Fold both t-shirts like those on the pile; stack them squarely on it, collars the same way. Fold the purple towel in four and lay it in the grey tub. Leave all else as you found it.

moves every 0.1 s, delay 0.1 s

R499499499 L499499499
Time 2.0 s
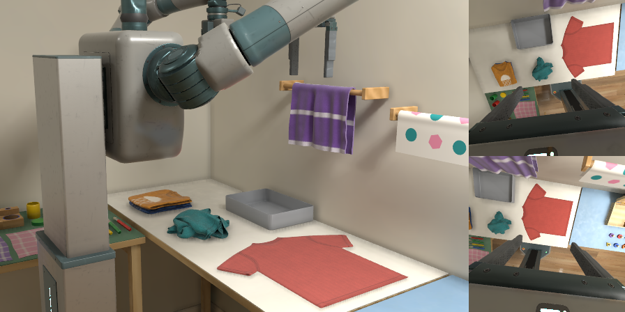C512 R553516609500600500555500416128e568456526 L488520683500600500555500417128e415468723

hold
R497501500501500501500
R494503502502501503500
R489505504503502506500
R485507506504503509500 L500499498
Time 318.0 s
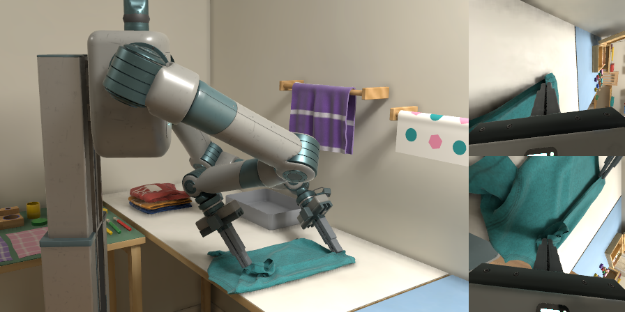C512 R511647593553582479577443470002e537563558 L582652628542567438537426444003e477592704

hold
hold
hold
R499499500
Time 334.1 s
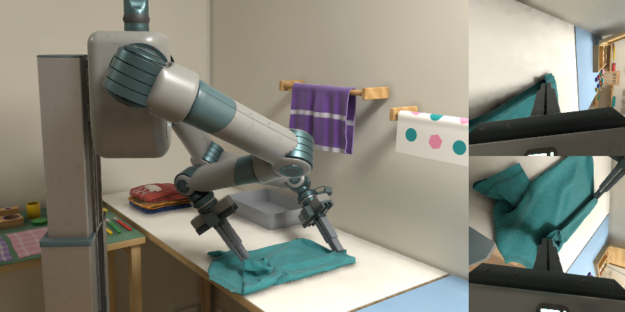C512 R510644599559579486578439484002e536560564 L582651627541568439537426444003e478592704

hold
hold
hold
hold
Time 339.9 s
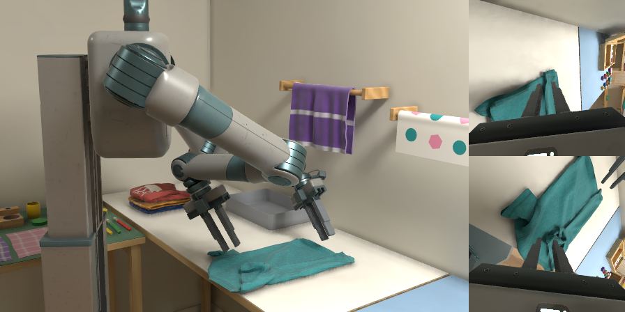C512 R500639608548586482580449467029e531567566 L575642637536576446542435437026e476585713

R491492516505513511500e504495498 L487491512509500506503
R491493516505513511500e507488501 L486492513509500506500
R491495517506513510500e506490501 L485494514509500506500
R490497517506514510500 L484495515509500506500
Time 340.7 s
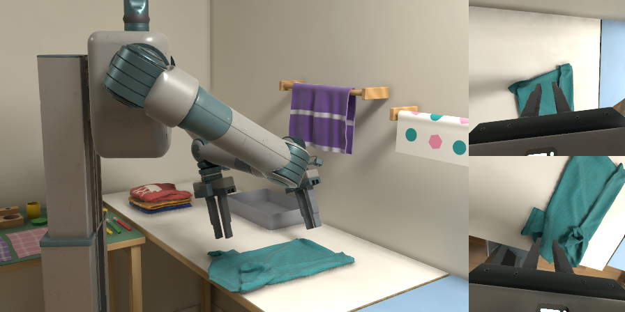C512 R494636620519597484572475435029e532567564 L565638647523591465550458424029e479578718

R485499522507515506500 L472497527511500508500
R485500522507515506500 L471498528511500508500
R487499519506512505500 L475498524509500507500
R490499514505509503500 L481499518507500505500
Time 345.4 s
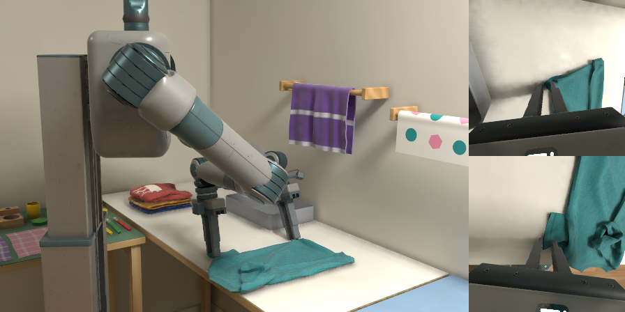C512 R486654630512598483554479419023e519579568 L552654664523591465550458425021e464573727

R501501497500500500495 L501501496500500499495
R501501497 L501500496
R502500497500500500496 L500499497500500500497
R501500497 L501500497
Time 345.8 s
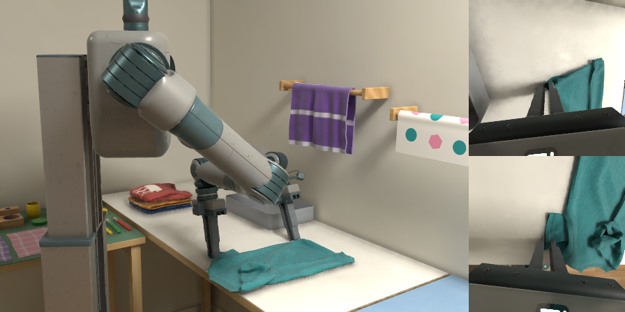C512 R487655630511598483554479419014e519580567 L553654664524591465550458424012e464574727

R501500497500500500497 L501499497500500500497
R501501496 L501499498
L500499497
R501500496 L500500497
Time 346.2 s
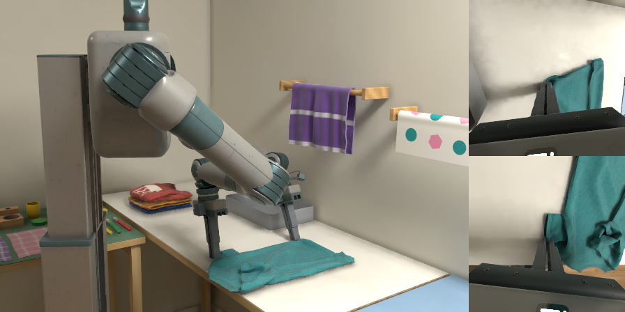C512 R487655629511598482554479419006e520580567 L553655663523591465550458425003e465575726

L501501497
R501501497 L501502497
R501501498500500500495
hold
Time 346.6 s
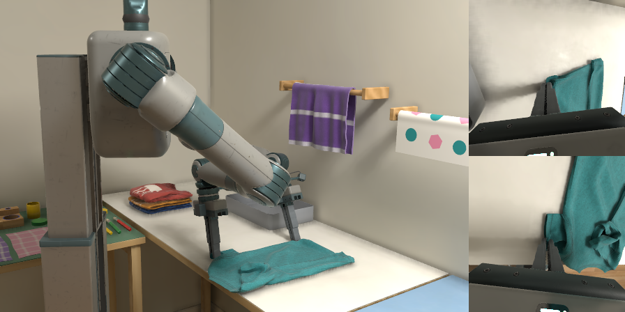C512 R488655628512598482554479419006e520580566 L553655662523591465550458425003e465575726

L500502498
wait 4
R498500502501501500500 L500501499
R496498505503501501500 L500500501501500500500
R493496510505501502500 L501499503502500500500
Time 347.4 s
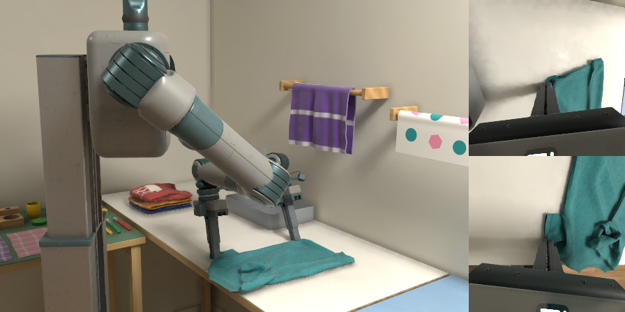C512 R488655628511598483554479419003e520580566 L553655662523591465550458424003e465575726

R491493512506500504500 L501497505502500501500
R490490513507500505500 L502494506503500501500
R490486512507500505500 L502492506503500502500
R492484510507500504500 L503490504504500502500
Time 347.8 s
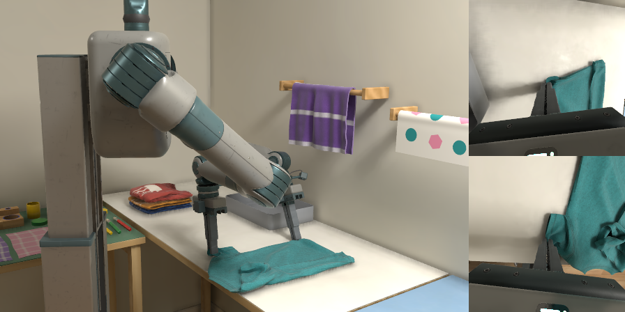C512 R485653633507599490555488417003e520580565 L554654664522592467551461423003e466575726

R494482506507500504500 L504490502505500504500
R496481503506500504500 L505490499506500504500
R498481501505500503500 L506491498506500504500
R499484501503500502500 L505492498505500503500
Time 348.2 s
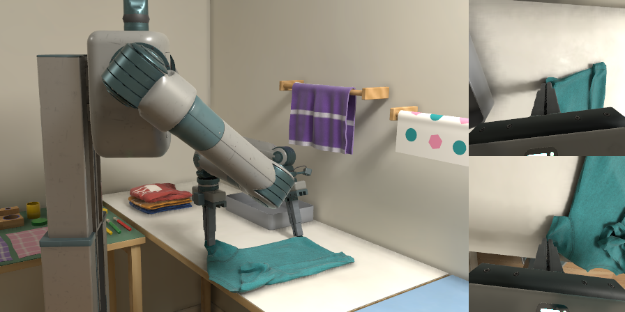C512 R483647635502600497555497417003e522580563 L556651665518594473552467421003e470574725

R499487500502500501500 L504493499504500502500
R499493500501500501500 L501495499
hold
L499498498501500500500
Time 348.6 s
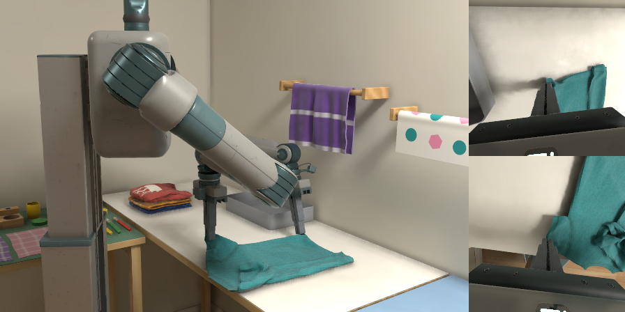C512 R483643636500600500555500417003e524579562 L557649665516596477553472420003e474574724

R499499499
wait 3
R498499499
hold
hold
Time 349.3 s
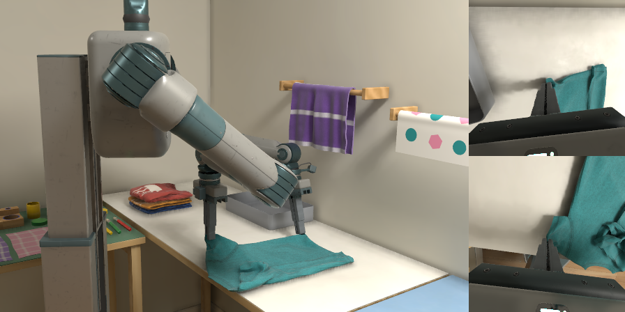C512 R483643636500600500555500417003e524579561 L557649665516596477553472420003e474574723

hold
R501495496501500500500 L500498498501500501500
R503491493501501501500 L501496497502500502500
R506485489502502501500e512494487 L502494495504500503500
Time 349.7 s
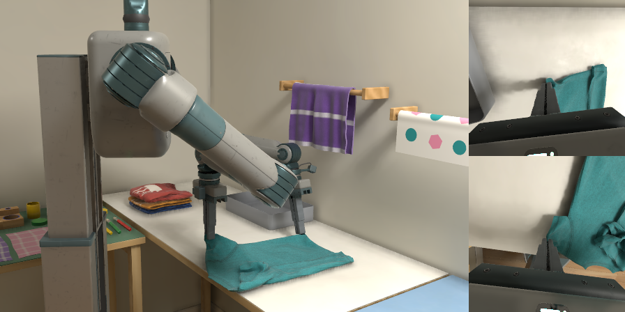C512 R483642635500600500555500417003e524579561 L557649665515596478553473420003e475574723

R508481485502502502500 L503492494506500504500
R510478483503502502500 L504492493507500505500
R511478482503502502500 L505492492508500506500
R511481481503502502500 L504493491508500506500
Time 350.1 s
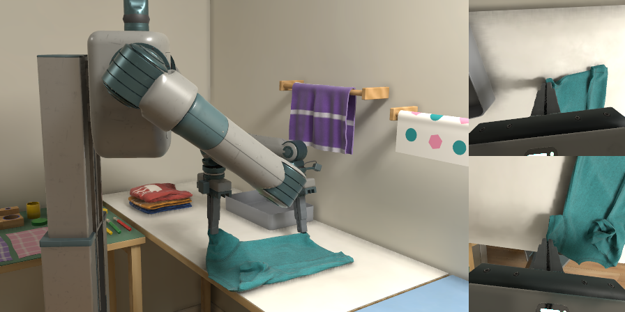C512 R486635630498600503553504415003e528577556 L559647663510598484554481418003e480574720

R512483479503502502500 L505494491509500506500
R513486478504503503500 L505495491510500506500
R513487478506504503500 L505496490511500507500
R514489478507504504500 L505496490512500507500
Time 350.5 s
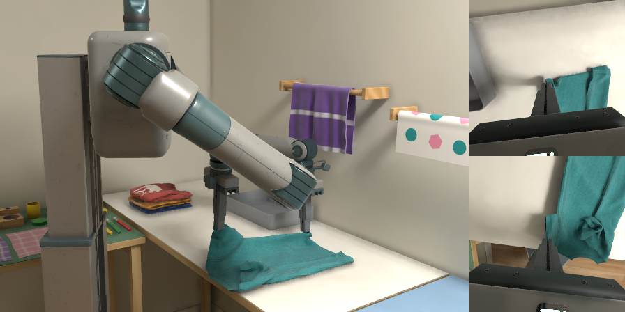C512 R491630624495600508550509414003e533575546 L561645660503600495555494417002e489575714

R514490477507504504500 L505497491512500508500
R514492477507504504500 L505497490512500508500
R514494477507504504500 L506498490512500508500
R514496477508504504500 L505498490512500507500
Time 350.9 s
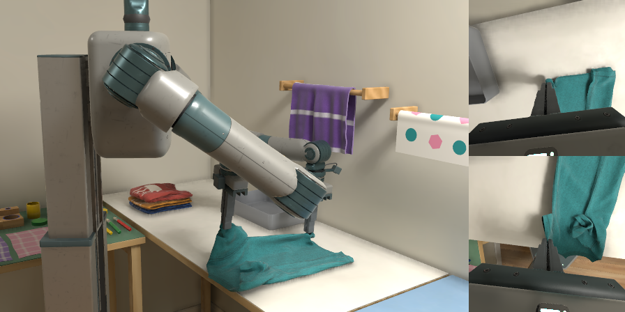C512 R496627616492598517545519413003e535575531 L563645657493599509555511417002e500576705

R514498477508505504500e499499448 L505498490512500507500
R513501477509505504500 L505499490512500507500e531492470
R514504478509505504500 L505501490512500508500e533487470
R514506478510505504500 L506501490511500508500e534483470
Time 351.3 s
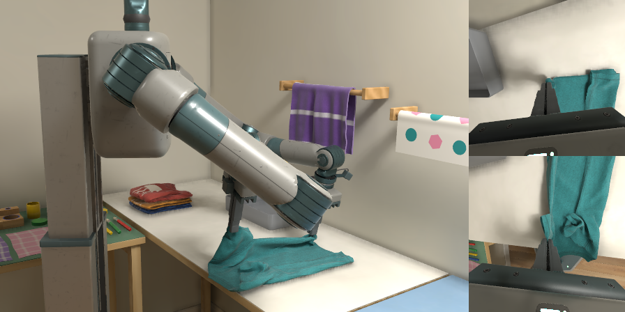C512 R501626608488596527539529413003e535576513 L565645653485596523553527420002e510575695

R515508478510505504500 L505502490511500508500e533483468
R514509478510506503500 L505502490511500507500e531483466
R513510479510506503500 L504502491512500507500e529484464
R512511480510506503500 L505502491511500507500e527485461
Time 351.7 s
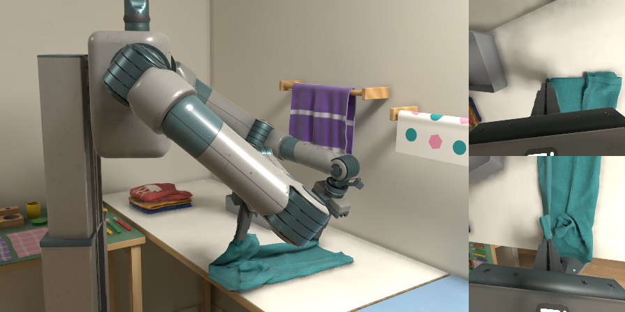C512 R507629601486591539532541415003e530577494 L567646650475590536550543425002e521569684

R512513480510506503500 L505503491511500507500e525487458
R512515482511506503500 L505504492511500507500e523488455
R511517483511507503500 L504505493511500507500e520490452
R509520486512507503500 L503505494511500507500e515495450
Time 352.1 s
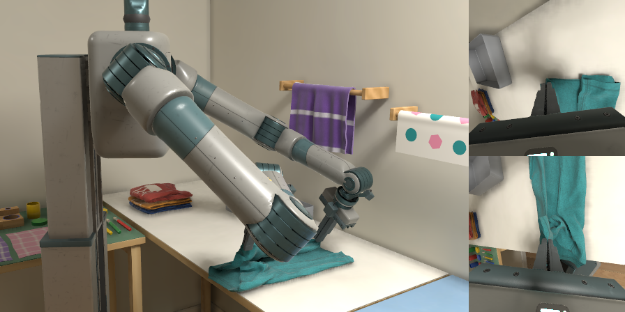C512 R511634594485585551524553419003e521577477 L569647647467582548545558432002e530565671

R507520489512506503500 L503506496510500507500
R505519493510505502500 L501506497509501505500
R503514496508504502500 L500504499507501504500
R501509499 L499502500
